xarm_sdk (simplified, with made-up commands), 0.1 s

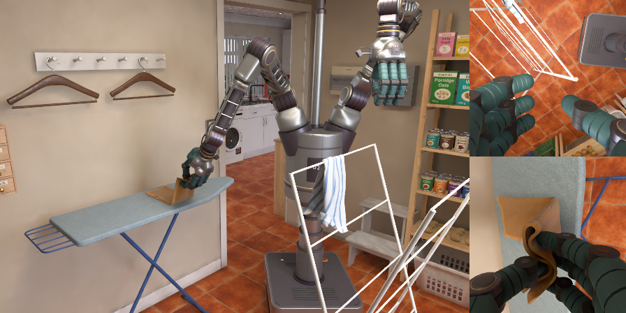R 262 -727 1021, -43 -45 -78, 54 56 -63, 1, tips 0 -12 231, 37 -4 230, 0 17 237, -37 -4 230. L 638 117 1496, 4 0 -100, -99 -9 -4, 42, tips 0 37 232, 37 -34 234, 0 -34 235, -37 -34 235. Camera 2117 -471 1646, -97 0 -25, 0 100 -1
right.set_servo_cartesian([262.4, -727.2, 1020.7, -141.1, 0.1, 136.0])
right.set_gripper_position(5)
right.move_thumb(0.0, -12.3, 231.0)
right.move_index(36.8, -4.5, 230.5)
right.move_middle(0.0, 17.1, 236.9)
right.move_ring(-36.8, -4.4, 230.1)
left.set_servo_cartesian([638.0, 117.3, 1496.0, -177.5, -0.4, -84.8])
left.set_gripper_position(176)
left.move_thumb(0.0, 36.5, 231.8)
left.move_index(36.8, -33.5, 234.4)
left.move_middle(0.0, -33.6, 234.9)
left.move_ring(-36.8, -33.7, 234.7)

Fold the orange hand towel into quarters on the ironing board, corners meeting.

right.set_servo_cartesian([242.8, -745.8, 1034.6, -148.2, 0.0, 136.0])
right.set_gripper_position(0)
right.move_thumb(0.0, 4.8, 222.7)
right.move_index(36.9, -5.3, 230.0)
right.move_middle(0.0, -1.2, 229.7)
right.move_ring(-36.9, -5.0, 229.8)
left.set_servo_cartesian([638.1, 117.3, 1496.2, -177.3, -0.4, -84.8])
left.set_gripper_position(181)
left.move_thumb(0.0, 37.2, 232.1)
left.move_middle(0.0, -34.6, 234.7)
left.move_ring(-36.9, -33.8, 234.6)
